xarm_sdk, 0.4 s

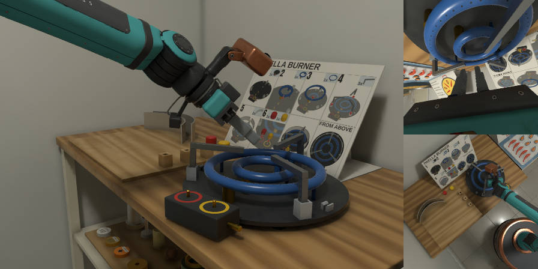R 725 107 138, 70 -20 -68, 28 96 0, 20. Camera 349 -535 327, 37 89 -25, 92 -39 0
arm.set_servo_cartesian([725.3, 106.9, 137.6, -179.9, 46.8, 163.8])
arm.set_gripper_position(152)

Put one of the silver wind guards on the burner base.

arm.set_servo_cartesian([729.5, 228.6, 137.5, -180.1, 44.3, 155.1])
